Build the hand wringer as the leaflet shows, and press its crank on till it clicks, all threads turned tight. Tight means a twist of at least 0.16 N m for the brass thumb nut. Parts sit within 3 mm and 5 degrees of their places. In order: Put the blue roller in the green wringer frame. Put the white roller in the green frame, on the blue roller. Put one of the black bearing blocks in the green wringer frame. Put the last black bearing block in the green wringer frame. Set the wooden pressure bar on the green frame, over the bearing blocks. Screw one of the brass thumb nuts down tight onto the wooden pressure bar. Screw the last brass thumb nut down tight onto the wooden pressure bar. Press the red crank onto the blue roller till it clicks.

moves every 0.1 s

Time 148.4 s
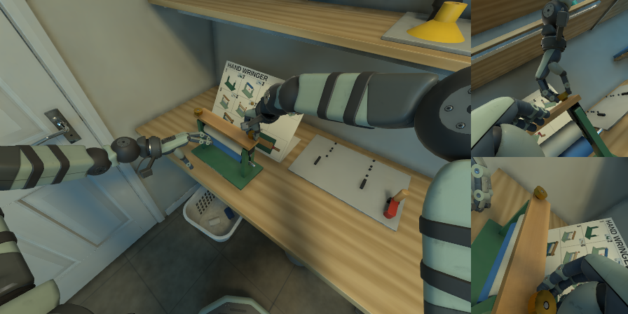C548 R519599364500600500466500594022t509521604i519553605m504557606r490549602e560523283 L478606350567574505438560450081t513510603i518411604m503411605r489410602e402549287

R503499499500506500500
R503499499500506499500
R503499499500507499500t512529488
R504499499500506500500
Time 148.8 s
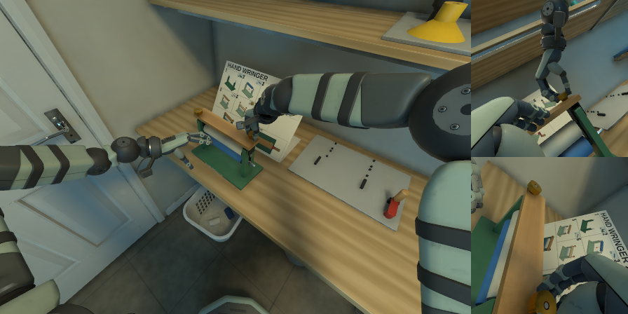C548 R519599364501600500473500596022t510521604i519553605m504557606r490549602e558522282 L478606350567574505438560450081t513510603i518411604m503411605r489410602e402549287

R502499498500498500500
hold
hold
hold
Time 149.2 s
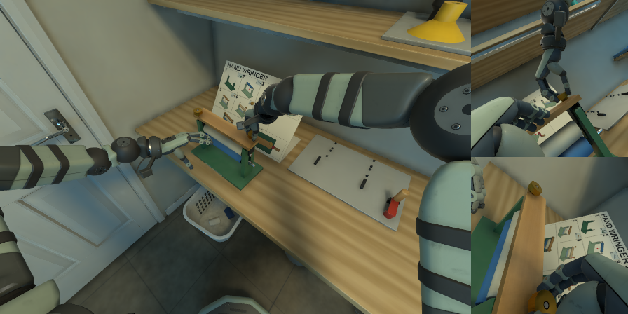C548 R519599364500600500471500596021t513521604i519553605m504557606r490549602e558522282 L478606350567574505438560450081t513510603i518411604m503411605r489410602e402549287

hold
Rt509525492i498487496m500490496
Rt507515497i498496500m500492497r500497498
Rt505501502i500514503m500507501r501487488
Rt501479502i501530500m501523501r502484472
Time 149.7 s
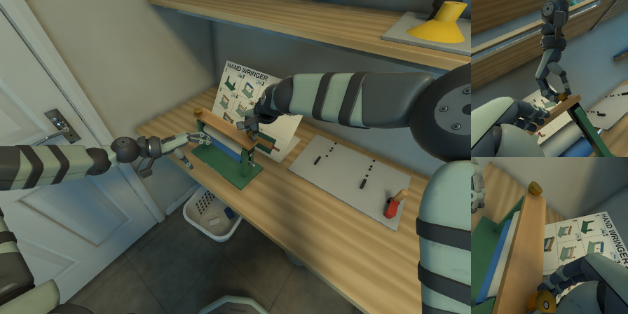C548 R519598364501600500471500596024t514521605i518556607m504558606r489546600e559522282 L478606350567574505438560450081t513510603i518411604m503411605r489410602e402549287

R501500499t499471499i501527499m501527500r503488461
Ri501519497m501522499r501497467
Rt498484496i501511497m501514498
Rr500500493
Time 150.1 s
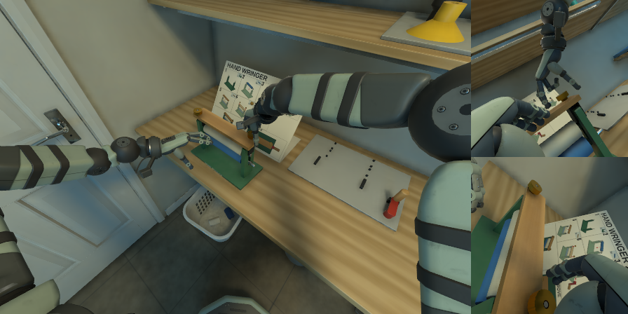C548 R519599364501600500472501596079t513493604i519585605m505586606r492534559e558522282 L478606350567574505438560450081t513510603i518411604m503411605r489410602e402549287

Rr500500497
hold
Rt500499500
hold
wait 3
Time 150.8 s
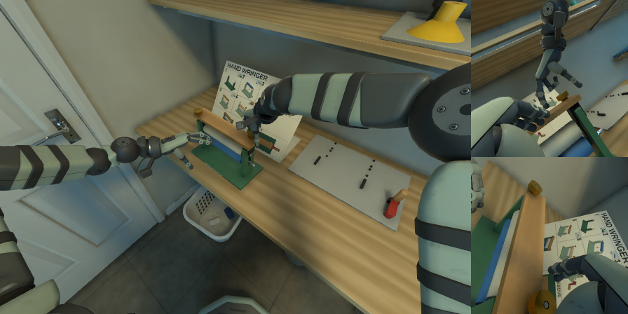C548 R519599364501600500472501596081t513489603i520589604m505589605r492534556e558522283 L478606350567574505438560450081t513510603i518411604m503411605r489410602e402549287

hold
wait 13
R501488498t500504501i500497501m500499500
R503478498501499500500t500509501i500493501m500496500
R512477497502498498500t500512501i500490501m500493500
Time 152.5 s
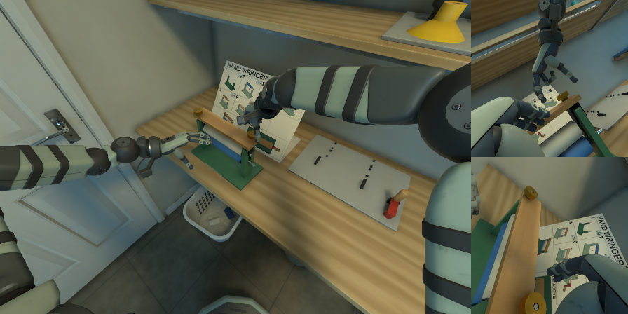C548 R519594364501600500471500596081t513493604i520586605m505588605r492534556e558521281 L478606350567574505438560450081t513510603i518411604m503411605r489410602e402549287

R525485495502498496500t500512500i500489500m500490500
R542496491502498494500t500512500i500490500m500489500
R555505487503497493500t500507500i500489500m500489500
R560511483503497493500t500507500i500495500m500489500
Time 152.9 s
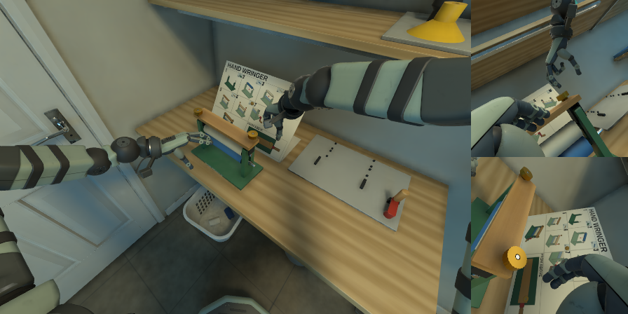C548 R538593361510599504467499594052t513507604i520571606m505574605r492534556e566516275 L478606350567574505438560450081t513510603i518411604m503411605r489410602e402549287

R560514480502498493500t500505500i500496500m500495500
R557516477502498494500i500497500m500495500
R555518476502498494500t500504500i500498500m500499500
R555520474502498494500t500513499i499493500m500494499r500500498
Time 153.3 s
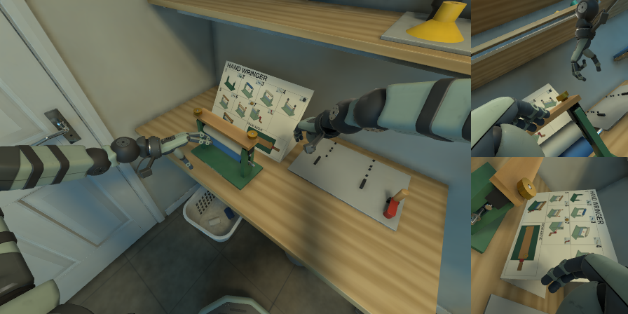C548 R558599353517598507464499593044t513512604i520568606m505569605r492534556e579514268 L477606350567574505438560450081t513510603i518411604m503411605r489410602e401549287

R555522473502498494500t499500500i500499500m500498500r500500499e534505485
R553524471503497494500t500498500r500500501e535507484
R552524470503497494500r500500501e534509484
R551524470502498493500t500497500e533511483
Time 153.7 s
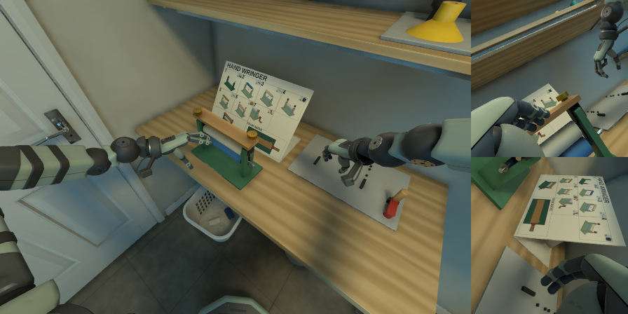C548 R583610340526596512460499592041t513513604i520566606m505567605r492534556e593516260 L477606350567574505438560450081t513510603i518411604m503411605r489410602e401549287

R550525469502498493500e533514482
R549527469502498493500
R549527469503497493500
R550527469503497493500
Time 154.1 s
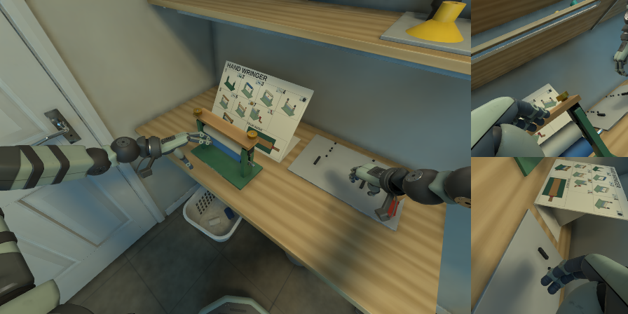C548 R602620329534593516458500591042t513512604i520567606m505567605r492534556e607523251 L477606350567574505438560450081t513510603i518411604m503411605r489410602e401549287

R549526471503497493500e525519482
R546524475502497493500e511511495
R542520480502498494500e502506508
R535516486502498495500e500505513
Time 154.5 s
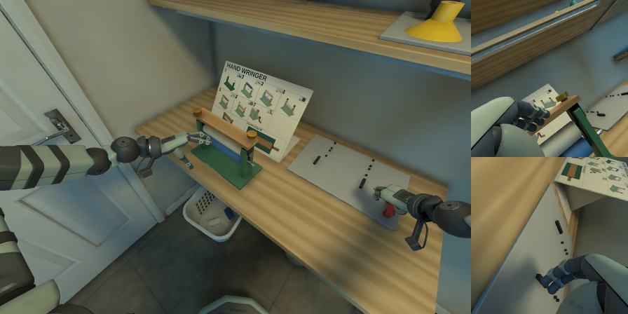C548 R623631318542588521454501589042t513512604i520567606m505567605r492534556e613528248 L477606350567574505438560450081t513510603i518411604m503411605r489410602e401549287

R527511491502498495500e501506512
R516505495e500504507
hold
hold
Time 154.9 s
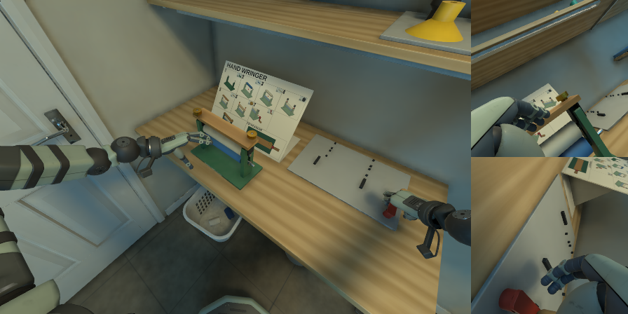C548 R629633316545586523453501588042t513512604i520567606m505567605r492534556e614529250 L477606350567574505438560450081t513510603i518411604m503411605r489410602e401549287

hold
hold
hold
R499500500
R498500500
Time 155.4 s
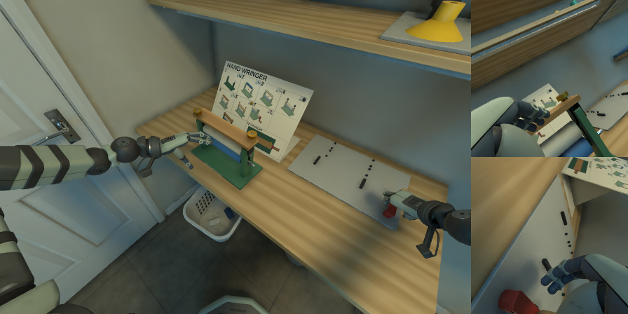C548 R629633317545586523453501588042t513512604i520567606m505567605r492534556e614529250 L477606350567574505438560450081t513510603i518411604m503411605r489410602e401549287

hold
hold
R500499499
hold
R501503500499501501500
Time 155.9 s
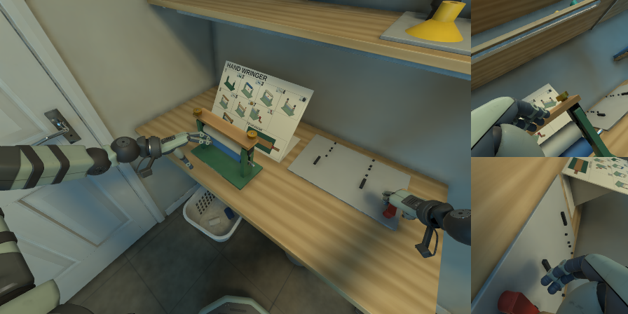C548 R628633317545586523453501588042t513512604i520567606m505567605r492534556e614529251 L477606350567574505438560450081t513510603i518411604m503411605r489410602e401549287

R503511502498501503500
R505518503497502504500
R505520503498501503500
R504518502
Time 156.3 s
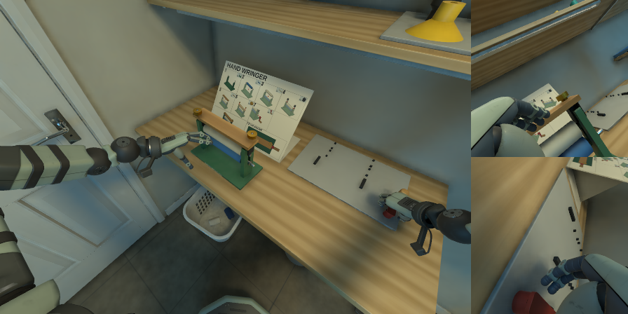C548 R630640318541589519454502589042t513512604i520567606m505567605r492534556e616534254 L477606350567574505438560450081t513510603i518411604m503411605r489410602e401549287

R503514501
R501508500
hold
hold
R500499499
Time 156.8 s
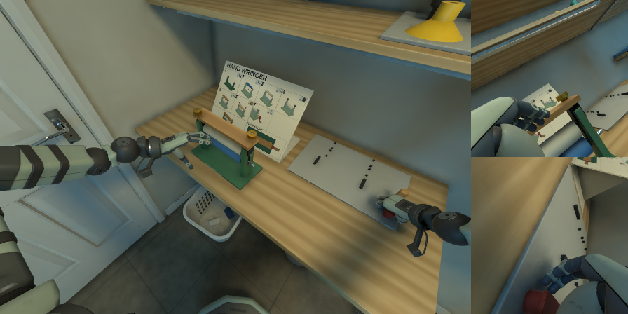C548 R631643319541589519454502589042t513512604i520567606m505567605r492534556e618538255 L477606350567574505438560450081t513510603i518411604m503411605r489410602e401549287

hold
Rt500504500i500496500m500496500
Rt500505500i500495500m500495500
Rt500505500i500495500m500495500
Rt500504500i500494500m500495500
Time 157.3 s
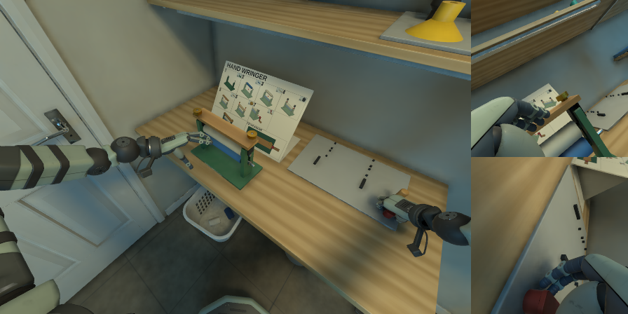C548 R631644319541589519454502589032t513517604i520562606m505562605r492534556e618538255 L477606350567574505438560450081t513510603i518411604m503411605r489410602e401549287

Rt500504500i500494500m500495500
Ri500494500m500495500
Rt500504500i500494500m500495500
Rt500504500i500494500m500495500
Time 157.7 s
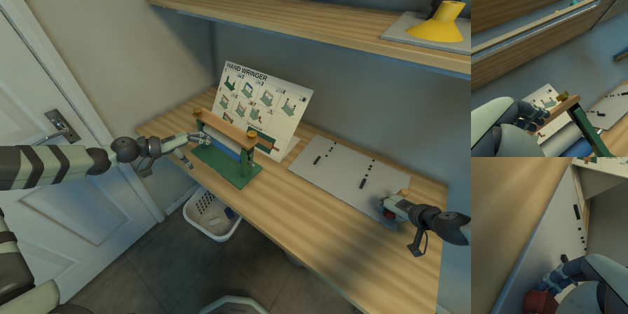C548 R631644319541589519454502589023t513520604i520555606m505557606r492534556e618538255 L477606350567574505438560450081t513510603i518411604m503411605r489410602e401549287

Rt500499500i500494500m500499500
Rt500506499i499496499m500497499
Rt502520494i498491496m500491496r500500498
Rt504533487i498486494m499486493
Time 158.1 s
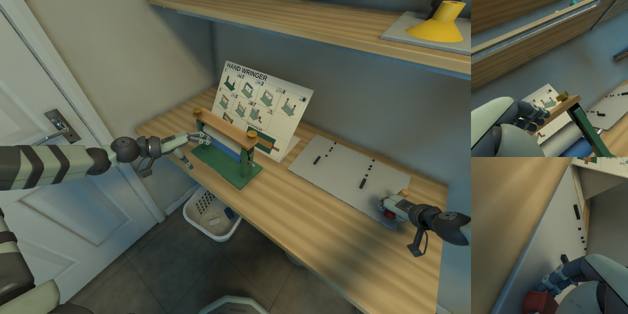C548 R631644319541589519454502589019t513522604i519553605m506554605r492534555e618538255 L477606350567574505438560450081t513510603i518411604m503411605r489410602e401549287

Rt504534485i498483493m499485493r500500497
Ri497481493m499485493
R499493499m500484492r500500498
R499483499r500500498
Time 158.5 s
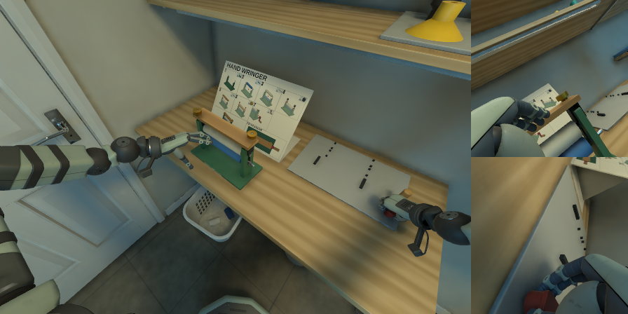C548 R631642318541589519454502589017t513524604i518553606m506554605r492534552e617537255 L477606350567574505438560450081t513510603i518411604m503411605r489410602e401549287

R498478500500502502500i498480492r500500498
R496479501500504505500
R488485504499508510500r500500498
R477490509499512516500
